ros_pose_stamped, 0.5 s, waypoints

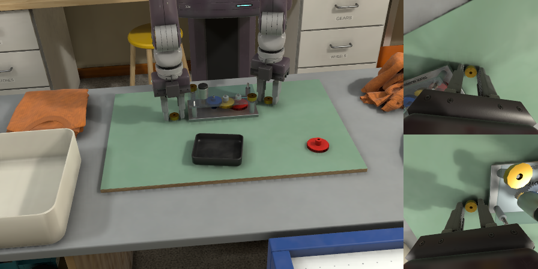R 436 -128 791, 0 0 -100, -23 97 0, 32. L 362 134 791, 0 0 -100, 43 90 0, 32. Base. Camera 1485 22 1493, -80 -6 -59, -4 100 -5
right_pose: {position: {x: 0.4357, y: -0.1282, z: 0.7910}, orientation: {x: 0.114, y: -0.994, z: 0.001, w: 0.001}}
right_gripper: {position: 0.0324}
left_pose: {position: {x: 0.3616, y: 0.1337, z: 0.7913}, orientation: {x: -0.222, y: -0.975, z: 0.002, w: 0.001}}
left_gripper: {position: 0.0323}
base: {forward: 0.0000, left: 0.0000, turn_left: 0.000}

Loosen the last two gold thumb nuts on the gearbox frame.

right_pose: {position: {x: 0.4256, y: -0.1209, z: 0.8304}, orientation: {x: -0.281, y: -0.960, z: 0.000, w: 0.001}}
left_pose: {position: {x: 0.3691, y: 0.1270, z: 0.8294}, orientation: {x: -0.578, y: -0.816, z: 0.002, w: 0.001}}
base: {forward: -0.0001, left: 0.0001, turn_left: 0.000}
